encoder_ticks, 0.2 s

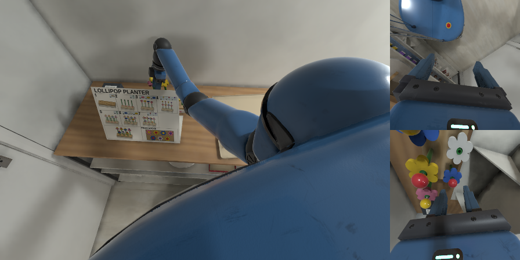R joints 7 50 55 21 -103 -77, 709 -219 184, 7 34 -94, -97 26 2, 40. L joints -1 -52 143 0 -92 0, 138 215 44, 0 0 -100, 0 100 0, 94. Torso joints 685. Base. Camera 85 -38 794, 41 -29 -87, -58 -82 0
2131,2619,2678,2284,877,1170,40,2042,1461,3678,2049,1003,2054,94,685,0,0,2048

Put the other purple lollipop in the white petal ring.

2159,2562,2817,2300,821,1258,40,2038,1461,3679,2049,1004,2057,94,685,0,0,2048
